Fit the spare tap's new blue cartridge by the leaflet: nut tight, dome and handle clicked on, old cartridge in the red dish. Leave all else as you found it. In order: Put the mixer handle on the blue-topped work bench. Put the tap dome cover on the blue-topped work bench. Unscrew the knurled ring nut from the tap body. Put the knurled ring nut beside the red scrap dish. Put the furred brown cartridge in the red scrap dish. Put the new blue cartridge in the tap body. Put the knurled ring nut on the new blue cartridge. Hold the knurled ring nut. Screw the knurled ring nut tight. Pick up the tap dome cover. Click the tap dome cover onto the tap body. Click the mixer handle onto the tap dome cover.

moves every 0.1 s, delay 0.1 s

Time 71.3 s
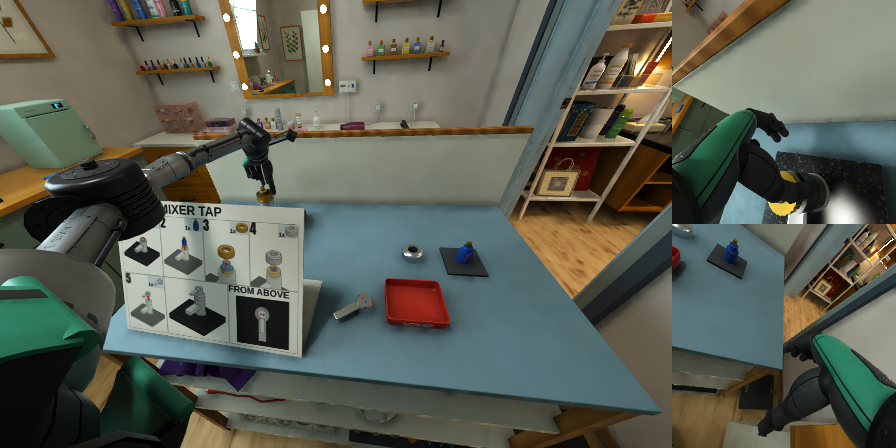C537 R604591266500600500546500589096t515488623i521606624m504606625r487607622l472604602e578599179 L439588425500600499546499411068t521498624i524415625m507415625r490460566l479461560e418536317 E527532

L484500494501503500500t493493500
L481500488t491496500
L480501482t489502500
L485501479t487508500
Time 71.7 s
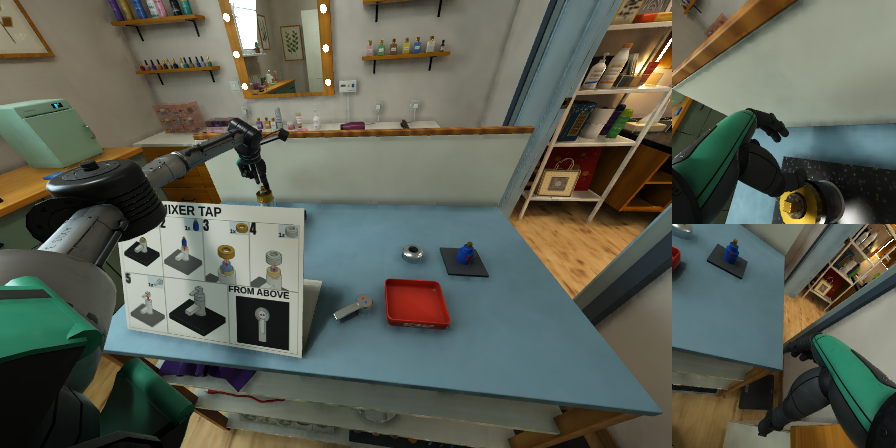C537 R604591266500600500546500589096t515488623i521606624m504606625r487607622l472604602e578599179 L433588426500600500544500410051t524481624i524415625m507415625r490460566l479461560e416537316 E527532

L495501477500502500500t487514501
L507501479t492517500
L514501483500502500500t498516500
L518501490500502500500t502512500
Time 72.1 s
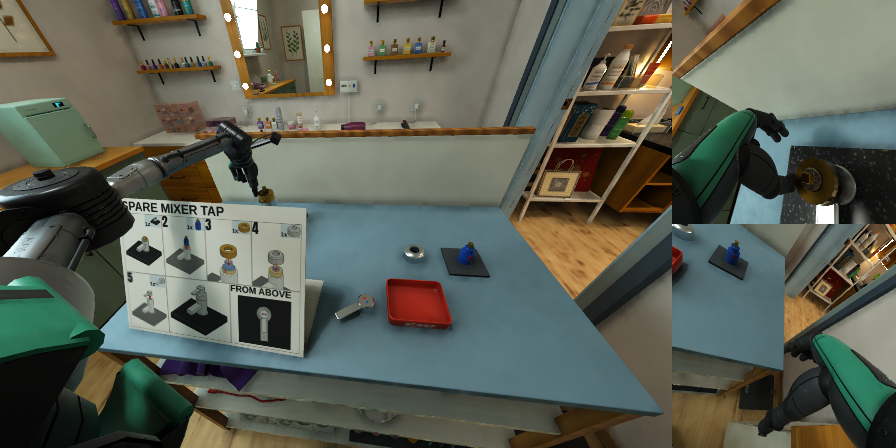C537 R604591266500600500546500589096t515488623i521606624m504606625r487607622l472604602e578599179 L431588420500600500543500409056t507486624i524415625m507415625r490460566l479461560e408537311 E527532

L520501496500502500500t506509501
L519500503500502500500t509504501
L515500509500502500500t511498501
L509500514t511493501
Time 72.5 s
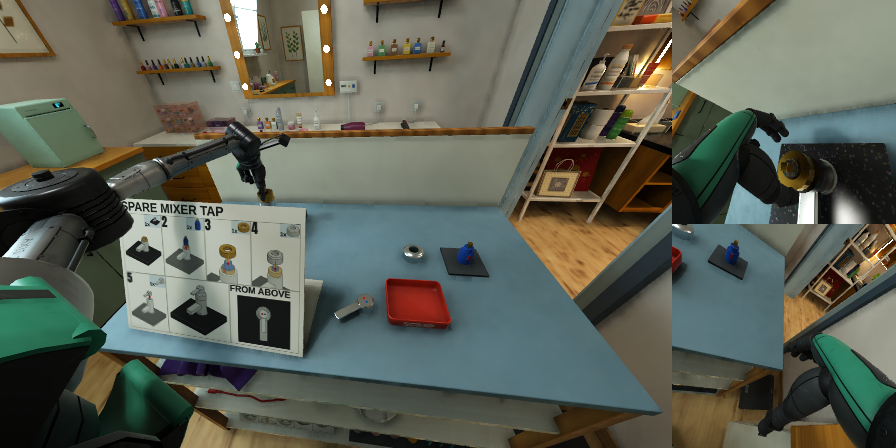C537 R604591266500600500546500589096t515488623i521606624m504606625r487607622l472604602e578599179 L438588418500600500540500408073t506503623i524415625m507415625r490460566l479461560e409537312 E527532

L504501515500502500500t509489501
L497501513500503500500t503487501
L492501509500503500500t499488500
L486501503500503500500t496491500
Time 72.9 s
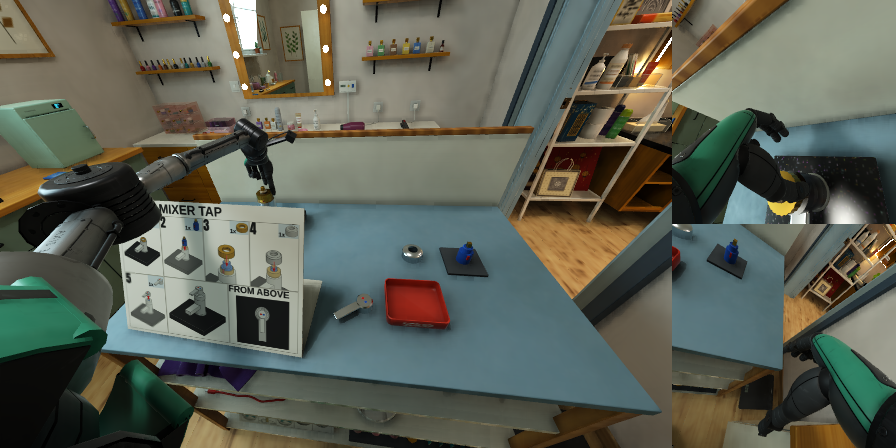C537 R604591266500600500546500589096t515488623i521606624m504606625r487607622l472604602e578599179 L440588426500600499536499407064t522494624i524415625m507415625r490460566l479461560e418537317 E527532

L483500496t494495500
L480501489t492500500
L481501484t491505500e505500502
L486501480501502500500t491511500
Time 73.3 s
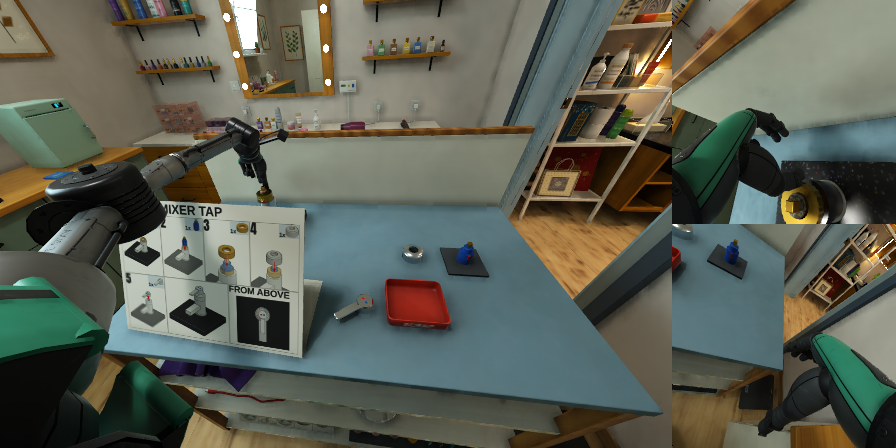C537 R604591266500600500546500589096t515488623i521606624m504606625r487607622l472604602e578599179 L434588427500600499535499406050t521480624i524415625m507415625r490460566l479461560e416538316 E527532

L495501478t493515500
L505501479500502500500t498516500
L513500483500502500500t502512500
L517500490500502500500t505508501
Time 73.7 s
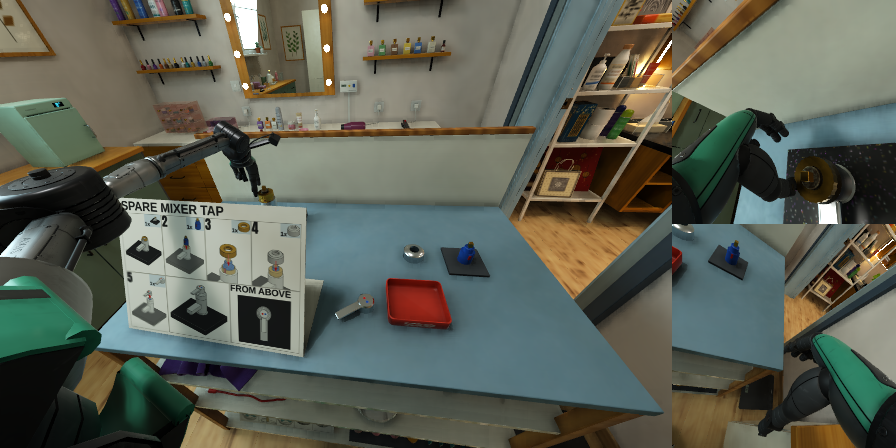C537 R604591266500600500546500589096t515488623i521606624m504606625r487607622l472604602e578599179 L432588420500600500533500405061t508491623i524415625m507415625r490460566l479461560e407537311 E527532

L518500493t507503501
L515500489t508498501
L509500484t506494501
L503500486t502494500
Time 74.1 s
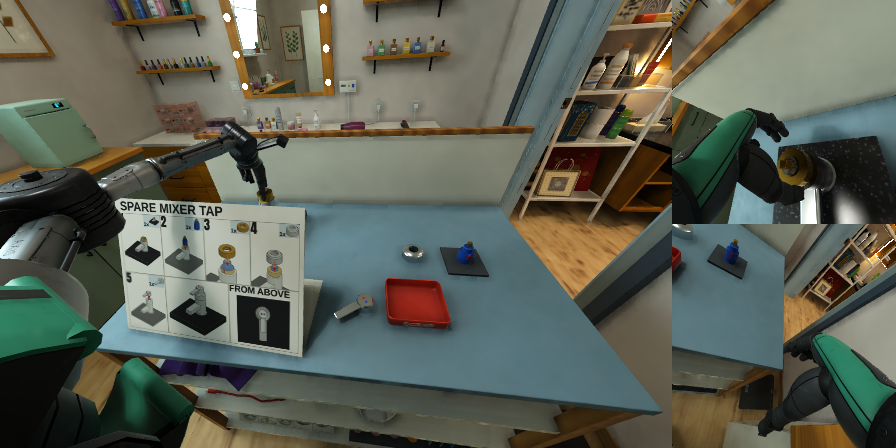C537 R604591266500600500546500589096t515488623i521606624m504606625r487607622l472604602e578599179 L438588416500600500531500405069t514499624i524415625m507415625r490460566l479461560e405537310 E527532

Lt500495500
hold
Lt499498500
L499501498500501500500t499497500i500503500m500503500
